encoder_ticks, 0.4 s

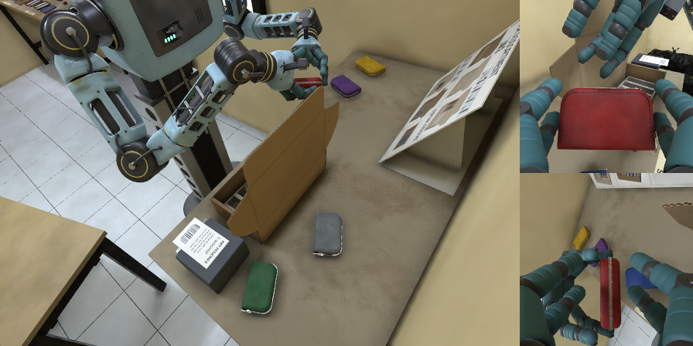R joints 30 14 -44 118 51 -73 138, 408 110 238, 19 79 -58, 36 -61 -71, 44, tips 19 -30 131, 19 30 131, -19 30 131, -19 -30 131. L joints -33 17 17 133 96 -63 19, 368 152 202, 51 -85 -16, -86 -51 0, 86, tips 19 53 133, 19 -50 134, -19 -55 133, -19 55 133. Torso joints 721. Base. Camera 770 -396 659, -49 39 -78, 75 64 -16
2392,2208,1546,3396,2626,1220,3615,44,19,-30,131,19,30,131,-19,30,131,-19,-30,131,1676,2241,2242,3559,3145,1330,2269,86,19,53,133,19,-50,134,-19,-55,133,-19,55,133,721,0,0,2048

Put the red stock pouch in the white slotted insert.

2359,2196,1511,3382,2577,1261,3613,29,19,-21,131,19,21,131,-19,21,131,-19,-21,131,1676,2241,2242,3559,3146,1330,2269,86,19,53,133,19,-49,134,-19,-48,133,-19,49,134,721,0,0,2048
